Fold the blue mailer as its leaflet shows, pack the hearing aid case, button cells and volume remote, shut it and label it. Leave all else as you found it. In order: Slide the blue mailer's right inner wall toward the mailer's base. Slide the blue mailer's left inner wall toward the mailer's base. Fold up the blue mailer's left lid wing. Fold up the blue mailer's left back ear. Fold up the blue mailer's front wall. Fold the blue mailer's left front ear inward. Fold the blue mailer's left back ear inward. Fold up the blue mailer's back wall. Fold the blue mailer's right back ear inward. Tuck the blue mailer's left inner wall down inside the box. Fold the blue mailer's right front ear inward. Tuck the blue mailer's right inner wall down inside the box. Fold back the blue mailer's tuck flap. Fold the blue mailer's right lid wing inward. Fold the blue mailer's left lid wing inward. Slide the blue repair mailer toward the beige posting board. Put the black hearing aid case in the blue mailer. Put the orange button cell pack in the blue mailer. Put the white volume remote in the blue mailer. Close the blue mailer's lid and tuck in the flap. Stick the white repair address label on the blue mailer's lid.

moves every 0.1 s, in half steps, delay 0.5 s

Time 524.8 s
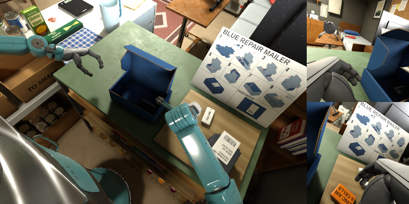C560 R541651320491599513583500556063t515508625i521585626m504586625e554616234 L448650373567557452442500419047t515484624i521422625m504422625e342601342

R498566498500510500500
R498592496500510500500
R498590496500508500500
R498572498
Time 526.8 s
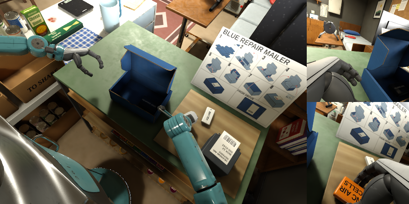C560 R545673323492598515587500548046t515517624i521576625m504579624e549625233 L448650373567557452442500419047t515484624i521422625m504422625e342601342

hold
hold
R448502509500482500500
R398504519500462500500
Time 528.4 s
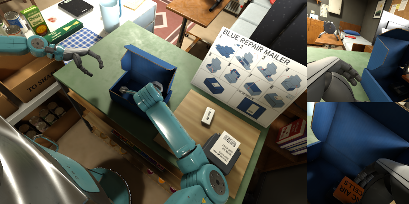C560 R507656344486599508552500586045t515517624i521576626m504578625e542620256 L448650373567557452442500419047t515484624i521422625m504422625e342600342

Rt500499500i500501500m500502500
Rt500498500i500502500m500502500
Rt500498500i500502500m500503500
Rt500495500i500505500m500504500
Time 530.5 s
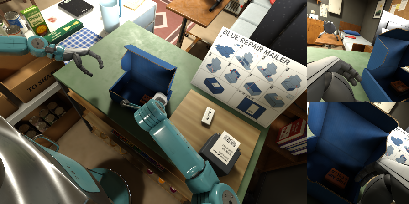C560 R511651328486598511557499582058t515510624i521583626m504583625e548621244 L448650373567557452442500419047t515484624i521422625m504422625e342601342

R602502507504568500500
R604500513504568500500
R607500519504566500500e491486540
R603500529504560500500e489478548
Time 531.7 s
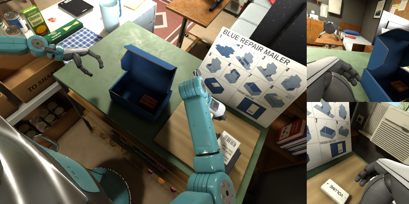C560 R570651328510597524592500460058t515510624i521583626m504583626e544617255 L448650373567557452442500419047t515484624i521422625m504422625e342600342

R498544502
R498586504
R498598504
R498580502
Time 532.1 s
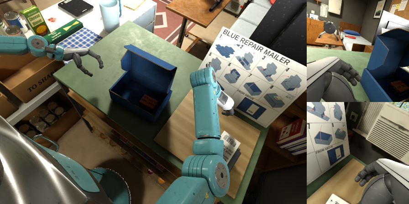C560 R578650334513596524587500451058t515510624i521583626m504583626e541613263 L448650373567557452442500419047t515484624i521422625m504422625e342600342

R498562500
R500548500t500503500i500497500m500497500
R500526500t500508500i500492500m500491500
Rt500512500i500488500m500487500
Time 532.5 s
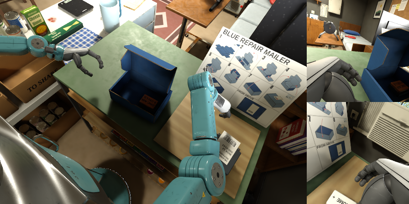C560 R578659334513596524587500451058t515510624i521583626m504583626e539616263 L448650373567557452442500419047t515484624i521422625m504422625e342601342

Rt500511500i500488500m500488500
Rt500509500i500494500m500494500
Rt500499500i500498500m500499500
Rt500505498i499495498m500498499
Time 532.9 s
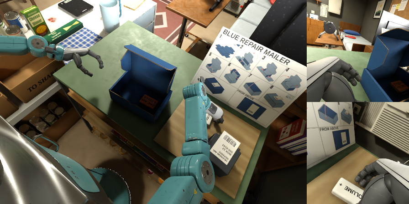C560 R578673334513596524587500451057t515511625i521583626m504583626e535620264 L448650373567557452442500419047t515484624i521422625m504422625e342600342

Rt501511497i499491497m500495498
R498500500t501516496i499489497m500494498
R498470500t501515497i500490498m500495499e516488496
R500430500t501512498i500491499m500496500
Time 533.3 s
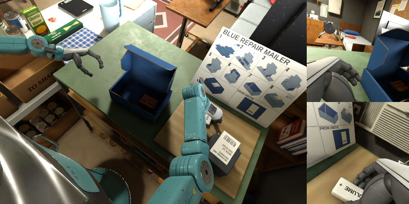C560 R578673334514596524587499451037t515521625i521572626m504573626e534620264 L448650373567557452442500419047t515484624i521422625m504422625e342601342

R502390502t501511498i500492499m500497500
R500380500t501512498i500491498m500496499
R500418500t501514497i500490498
R500468500t501515497
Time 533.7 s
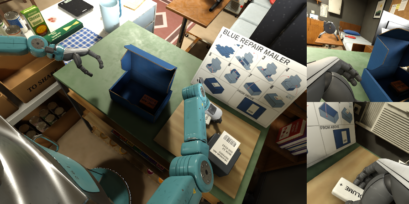C560 R578673334514596524587500451035t515521624i521571625m504572624e534620264 L448650373567557452442500419047t515484624i521422625m504422625e342601342

hold
Rt501510498i499493498m500497499
hold
R480488499500488500500
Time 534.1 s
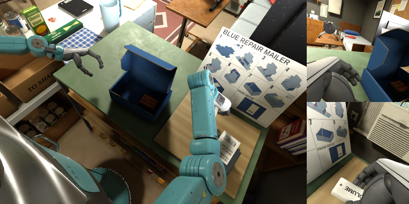C560 R578654335514596524587500451035t515521624i521571625m504572625e540614263 L448650373567557452442500419047t515484624i521422625m504422625e342601342

R446466495500466500500i500493499e525508465
R412458490500446500500e531514449
R388470487500432500500t501512498i500492499e527518445
R378486487498426500500t501514497i500491498m500496499
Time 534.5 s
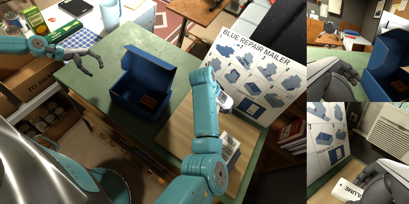C560 R578650335514596524587500451035t515521624i521571625m504572625e541613263 L448650373567557452442500419047t515484624i521422625m504422625e342601342

R380496489498426502500t501515497i500490497
R380500489498426502500
R380502489500426502500
R380508491500428502500i499490498e505508478
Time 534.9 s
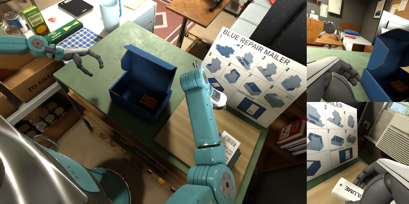C560 R565644334507596527597499476036t515521624i521571625m504572625e544615257 L448650373567557452442500419047t515484624i521422625m504422625e342601342

R384518491498430502500e504508484
R394530499500438502500e496514492
R406544510500448502500
R411540536500460502500
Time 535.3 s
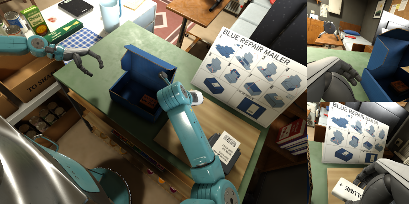C560 R539643331493596526596499529035t515521624i521570625m504572625e547619248 L448650373567557452442500419047t515484624i521422625m504422625e342601342

R410526566500472502500
R408512588500480500500e440498588
R410506598500482500500e432488592
R422514592500486500500e432488578
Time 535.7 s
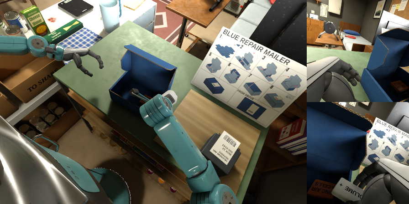C560 R516647330482596520573499569035t515521624i521571625m504572625e547621245 L448650373567557452442500419047t515484624i521422625m504422625e342601342

R440534578502490502500e437498556
R465562559502494502500e451510529
R493590538e464524507
R507594520502500500500e476528493
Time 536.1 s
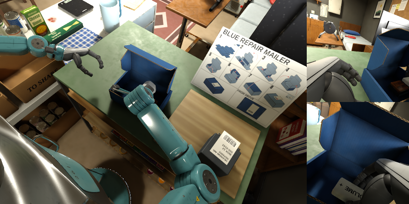C560 R499652342478596516559500581035t515521624i521571625m504572625e538624257 L448650373567557452442500419047t515484624i521422625m504422625e342600342

R506576506
R504546500502500500500t500508499i500495499m500498500
R502522498t501500500i500499500m500499500
Rt500499500i500501500m500501500
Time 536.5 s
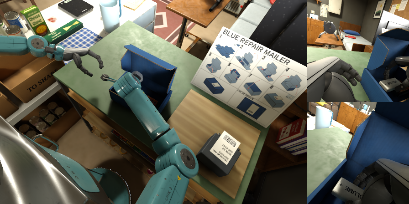C560 R486662360476596513551501586035t515521624i521571625m504572625e525623270 L448650373566557452442500419047t515484624i521422625m504422625e342600342

Rt500499500i500502500m500503500
Rt500499500i500503500m500504500
Rt500498500i500503500m500505501
Rt500496500i500503500m500506501
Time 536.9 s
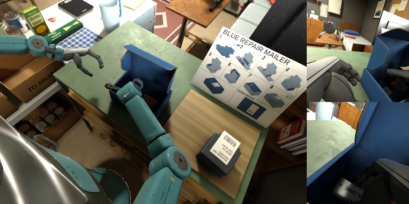C560 R487675361476596514551500586036t515520624i521571625m504572625e521627268 L448650373567557452442500419047t515484624i521422625m504422625e342600342

Rt500498500m500507501
Rm500507502
Rm500506502
R502482500t500497500i500505500m500509502
R500446496m500510501
R496412488t500496500i500505500
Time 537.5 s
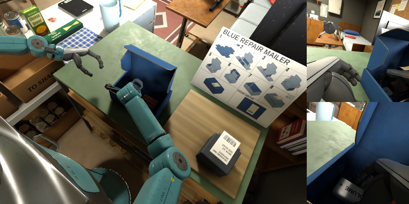C560 R487675361476596515551500586042t515517624i521575625m504573624e521628268 L448650373567557452442500419047t515484624i521422625m504422625e342600342

R493398474t500496500i500504500m500501500e530470505
R509414454t500495500i500505500m500501500e544474489
R542448435t500494500i500506500m500502500e561490460
R568476420t500496500e572502432
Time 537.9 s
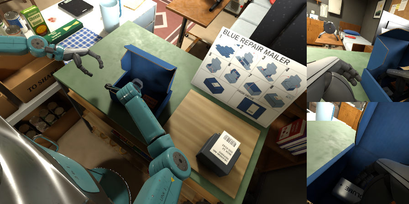C560 R487674361476596514551500586048t515515624i521577625m504580626e521627268 L448650373567557452442500419047t515484624i521422625m504422625e342601342

R582492410e576504414
R590496410500500502500e575500398
R594496410502502508500e573494384
R598492419506506518500e565488374
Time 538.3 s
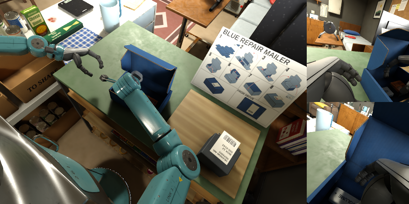C560 R487656356476596515551499586059t515510624i521583625m504585626e528622268 L448650373567557452442500419047t515484624i521422625m504422625e342600342

R602486435513510532500e553482369
R584490482515510532500e530486415
R549504547509506520500
R518514570502504508500
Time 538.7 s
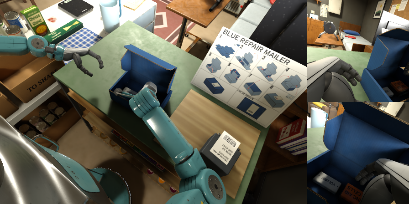C560 R502652338476596515551499586066t515506624i521588625m504587625e543623251 L448650373567557452442500419047t515484624i521422625m504422625e342601342

R503508544
hold
R500500498502500500500
hold
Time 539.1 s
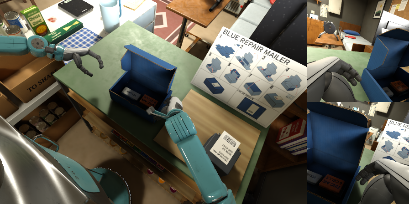C560 R521649326461589525556502583066t515506624i521588625m504587625e554620227 L448650373567557452442500419047t515484624i521422625m504422625e342601342

hold
R496524504 L527464519490496498500t500503500i500497500m500497500
R494546504 L553426537480494495500t500504500
R494552504 L567406548476492493500m500497500
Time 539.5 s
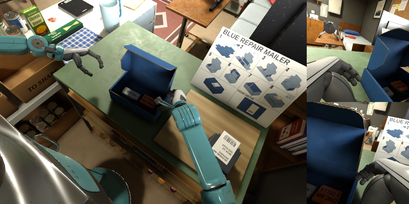C560 R524651336458587526557503582066t515506624i521588625m504587625e552621233 L448650373567557452442500419047t515484624i521422625m504422625e342601342

R498542502 L565408546474490495500
R498534498 L565408546474490495500
Rt496502500 L565412546476490495500
Rt495503500 L567422540478492495500
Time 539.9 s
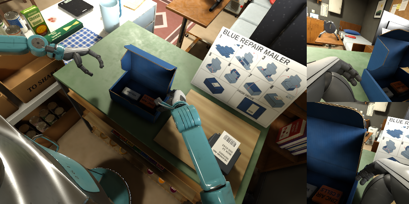C560 R523652336458587527557502582066t515506624i521588625m504587625e551622233 L449647374567556451442498418048t515485624i521421625m504421625e343600343

L569434524482494494500e559486531
R496532496496500498500t494504501i498501500 L576460496488496496500
Rt493504501 L581486470496496498500
Rt492505501 L585504456
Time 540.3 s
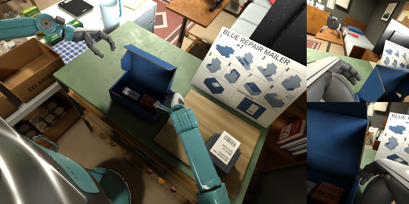C560 R523657337457586528557502582068t519504624i522587625m504587625e550624233 L463627383572543446447485416054t514488624i521419625m504419625e354600351

L577508454
R496534498t491505500 L543522461502500498500
Rt493502500i499499501 L505538470506500496500
Rt496505500i499496501m500498500 L487550476508500494500
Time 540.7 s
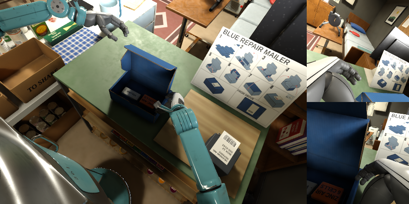C560 R523657337457586528557502582068t519504624i522587625m504587625e550624233 L478613387576534444450476417054t514488624i521419625m504419625e366598358

Rt497510500i499493500m500497500 L488558482506500496500e480516491
Rt497515499i499490499m500495499 L494564490488500506500
L496566494474500517500
Rt497514500i499493500m500499500 L487558480496500504500t498499500
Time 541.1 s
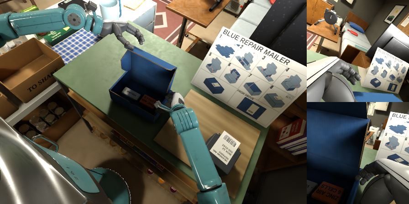C560 R523657337456586527556503583068t518505625i522588625m504587625e550624233 L492614378576533445450476417054t515488624i521419625m504419625e375599360

R496532498t496510500i498496500m500502500 L477550463530500485500
Rt495503500i498499501 L473544451547500473500t496498501
Rt494499500i499501501m500502501 L475540451553502469500
Rt494497500m500502501 L475546455555502467500m500501500
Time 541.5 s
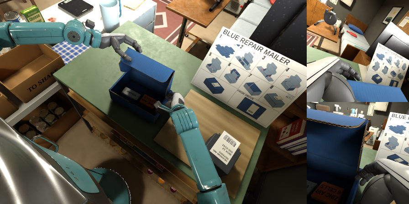C560 R523657337457586528557502582066t519504625i522587626m504585625e550624233 L490624373578533446450480416054t516488624i521419625m504419625e371603358

Rt494496500i499502500m500502500 L477556459557500465500i500501500m500501500
Rt494495499 L479562465559500464500t499493499i500504500m500502500
Rt494495500 L483564472557500467500t500487498i500508499m500505499
Rt494495500i499503501 L485550474541498477500t500483497i500511499m500508499
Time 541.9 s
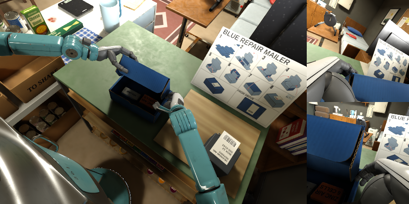C560 R523657337458586530557500582055t521514625i522584625m504584625e549625233 L486636366579534450450491414056t517490624i521419625m504418625e366609354

Rt495495500 L479528473518498494500t497491499i500506500m500507500
R498518496 L477520473490496518500t493499500i500506500m500508499
R500500496i498503500 L479520481469494541500t494502500i499506499m500508499
R511474478i498503500 L486524486459492557500t496503500i499506499m499509499
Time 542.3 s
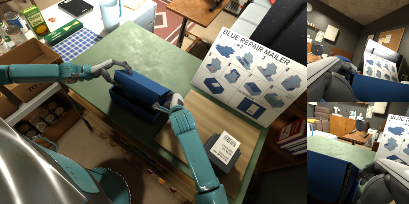C560 R523657337458586530558499582057t521513625i522584625m504586625e549625232 L481645358587531463452538420055t516488625i521421625m504417625e360629338

R533444447492502502500t498496500i498502500m500499500 L488530488460490567500t499501500i498508499m498512499e488480514
R558436424488504502500t499502500i499496500m500495500 L490530490466490563500t500495499i498509499m497512499e507482526
R574462416480506503500t500511500i499493500m500497500 L496518498477492551500
R586484416474508503500t500501500i500499500 L498520500487498534500t501492499i500503500m498508499
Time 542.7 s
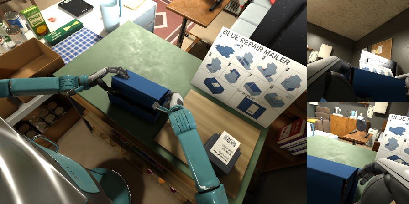C560 R522657337458586529557500582059t518512625i524584626m504587625e549625233 L477649353590530469457553427052t520481624i522417626m505410626e358635330

R590494416470508503500t500502500i500497500m500496500e527444441 Lt499507501i500493501m499501501
R592496416468508503500t499503500i500495500m500495500 L486490504498500506500t499506501i500495501m499503501
R592498416468508503500t500504500i500495500m500495500 L462462515m498503501
R594496416470510503500t500504500i500495500m500495500 L439444528t500498500i500503500m499505500
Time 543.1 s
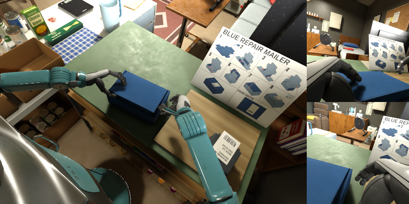C560 R528649327458587526558504581061t515509625i522585626m504585625e554619225 L475654350575556464449513415052t515486624i521424625m506413625e355631332

R592498414470510501500t500504500i500496500m500495500 L419448534t500496500m500501500
R592498416470510501500t500504500i500494500m500495500 L429468526t501488498i500507499m500502499
R592498418470510503500t500505500m500495500 L464486513t500498500i500501500m500501500
R594500418470510503500t500505500i500495500m500495500 L492498504t500503500
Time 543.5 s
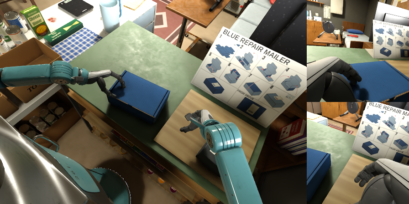C560 R544647311458590513562518576053t515513625i521581626m504581625e560608213 L474656350566564461449501414047t515483624i521422625m506419625e357629336

R594500416470508501500t500505500i500496500m500495500
R592500416470508501500t500505500i500495500m500495500
R592500416470510501500t500504499i500497499m500499500
R572500434476508501500t501513497i500491498m500496499
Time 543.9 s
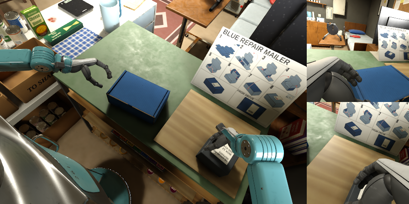C560 R565646290456590495567537564039t515519625i521573626m504574625e561601205 L459646357566565461449500414040t515479624i521425625m504423625e343612338

R537500467t500503499i500497500m500499500
Rt500508498i500494499m500497499
Rt499495502i500504501m500500501
hold
